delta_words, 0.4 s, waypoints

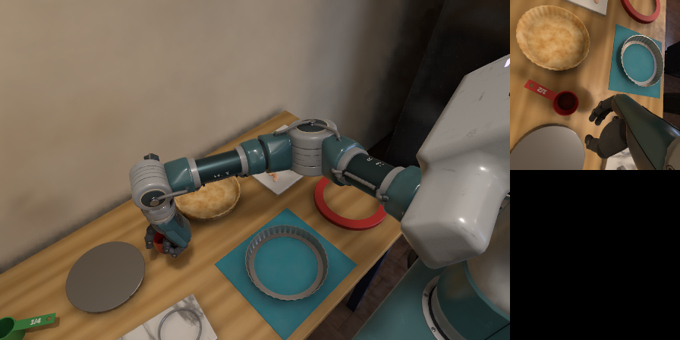R -221 673 410, -56 81 -15, 79 58 21, 24, tips 15 27 124, 23 66 125, 7 67 125, -10 40 66, -21 39 59. Base. Camera 1603, 0 72 70, 100 0 0

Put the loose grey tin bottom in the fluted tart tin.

R left 46 down 40 near 22 cw 12 tipleft 2 open 1t500500501i500501500m500501500r500500501l500500501
